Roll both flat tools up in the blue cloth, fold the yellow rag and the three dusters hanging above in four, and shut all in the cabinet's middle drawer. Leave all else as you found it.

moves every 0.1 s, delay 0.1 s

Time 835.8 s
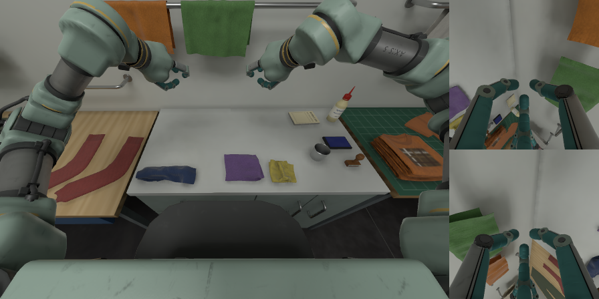C551 R527556371473560575453560435023t500481647i517509647m483510646e608535307 L463556370525560576451440564022t500519647i516491647m483490646e394562308 E500552

R500488506507500500500 L499488506507500500500
L500493503
L500496501
hold
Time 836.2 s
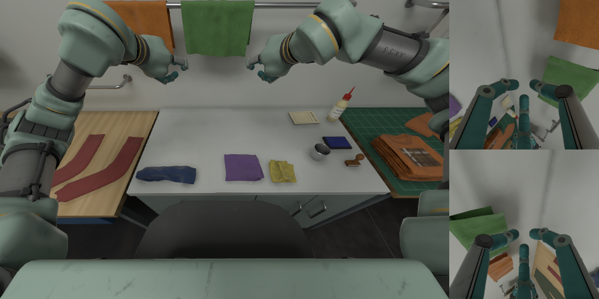C551 R527553373473556579453564439023t500481647i517509647m483510646e608535307 L463553372525556579451437560022t500519647i516491647m483490646e395563309 E500552

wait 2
R500497499 L500497498
R500493499e499495501 L500492498e502497501
R500485499e499488501 L500485498e502490501
R500477498e499480501 L500477498e502481501
R500469498e499475501 L500470498e502474501
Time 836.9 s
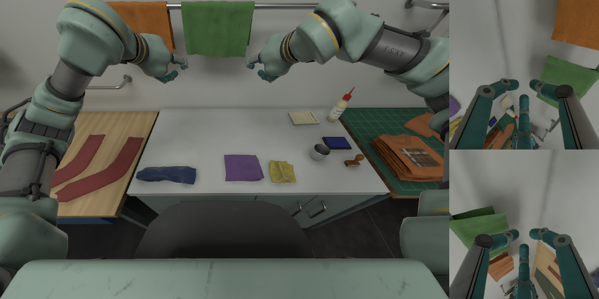C551 R525553375474556579453564439023t500481647i517509647m483510646e606534308 L461553374525556579451437560022t500519647i516491647m483490646e393562310 E500552

R500466498e499472501 L500466498e502471502
R500467499e499472501 L500467499e502472502
R500472499e499475501 L501471499e502475501
R500473499e499476501 L501473499e502476501
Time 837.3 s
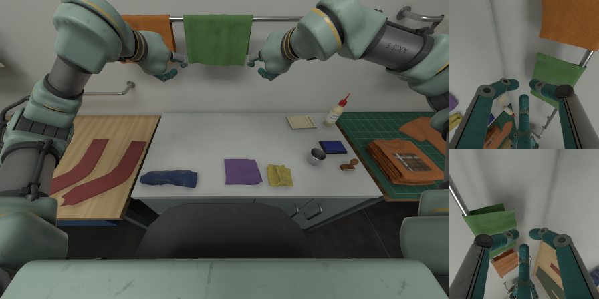C552 R526547373473556579453564439023t500481647i517509647m483510646e607529307 L462548372525556579451437560022t500519647i516491647m483490646e394557309 E500552

R500475499e499477501 L501474499e502477501
R500475498e499478501 L500474498e501478501
R500477498e499480501 L500476498e501480500
R500477498e499480501 L500477498e501480500
